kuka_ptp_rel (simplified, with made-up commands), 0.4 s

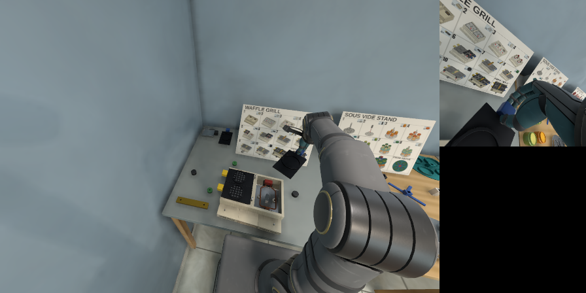R joints -40 7 -48 103 -14 43 35, 505 -69 242, -6 3 -100, 83 -55 -6, 20, tips 14 22 105, 20 55 105, 6 55 105. Torso joints 579. Base. Camera 19 176 694, 69 15 -71, 21 -98 0

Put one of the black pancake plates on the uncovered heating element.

PTP_REL {A1 -6.36, A2 0.06, A3 -1.50, A4 6.95, A5 -11.49, A6 7.22, A7 34.07}
GRIP(4.9)
